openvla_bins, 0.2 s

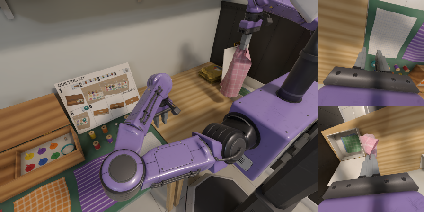R 430 -302 801, 3 76 64, -89 32 -33, 2. L 7 74 719, 2 74 67, -84 37 -38, 29. Base. Camera 717, -2 -74 -67

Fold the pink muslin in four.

136 124 132 129 130 130 8 128 128 128 128 128 128 77 128 128 128
